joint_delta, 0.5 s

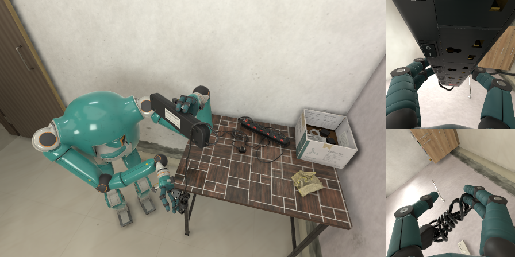R joints 70 -12 -50 80 -53 -94 -79, 558 133 88, 95 -22 -22, -7 56 -83, 48, tips 0 -33 145, 12 33 147, -12 32 147. L joints 75 50 31 120 82 -70 4, 508 227 524, 65 -73 21, 16 -14 -98, 62, tips 0 42 145, 12 -36 146, -12 -36 147. Torso joints 355. Camera 977 -9 972, -63 37 -68, 51 86 0

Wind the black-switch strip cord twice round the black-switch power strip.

R538507480464510503400501t500500500i500498499m500505501 L499498500501498504496485t500466492i500518496m500522495
